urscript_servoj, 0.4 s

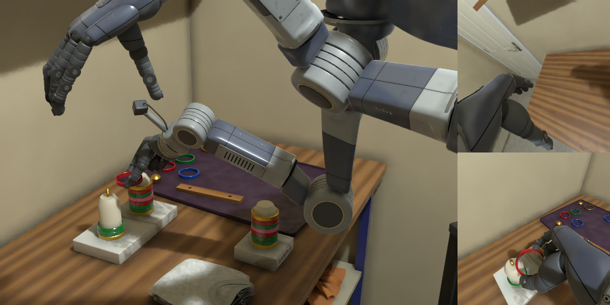R joints 41 8 -11 106 -25 -70 84, 442 -502 177, 60 -13 -79, -20 -98 0, 36, tips 16 12 125, 15 81 125, 6 44 65, -10 42 58, -21 40 53. L joints -65 95 44 75 -77 -98 -5, 513 -40 507, 0 0 -100, -100 0 0, 96, tips 15 12 123, 21 -106 124, 4 -106 125, -13 -107 122, -28 -104 102. Torso joints 709. Base. Camera 571 643 721, -27 -88 -40, -95 30 -1
servoj([0.7222, 0.1460, -0.1940, 1.8515, -0.4369, -1.2240, 1.4668]) # right
rq_move(160) # right
set_thumb([0.016, 0.012, 0.125]) # right
set_index([0.015, 0.081, 0.125]) # right
set_middle([0.006, 0.044, 0.065]) # right
set_ring([-0.010, 0.042, 0.058]) # right
set_little([-0.021, 0.040, 0.053]) # right
servoj([-1.1429, 1.6552, 0.7749, 1.3007, -1.3386, -1.7165, -0.0930]) # left
rq_move(0) # left
set_thumb([0.015, 0.012, 0.123]) # left
set_index([0.021, -0.106, 0.124]) # left
set_middle([0.004, -0.106, 0.125]) # left
set_ring([-0.013, -0.107, 0.122]) # left
set_little([-0.028, -0.104, 0.102]) # left
set_torso([0.709])
set_base([0.000, 0.000, 0.0000])

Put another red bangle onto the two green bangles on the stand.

servoj([0.6776, 0.2451, -0.2075, 1.6782, -0.4689, -1.1823, 1.5574]) # right
rq_move(199) # right
set_thumb([0.015, 0.018, 0.124]) # right
set_index([0.015, 0.074, 0.125]) # right
set_middle([0.006, 0.044, 0.066]) # right
servoj([-1.1436, 1.6552, 0.7744, 1.3024, -1.3388, -1.7170, -0.0938]) # left
set_base([0.000, 0.000, -0.0002])
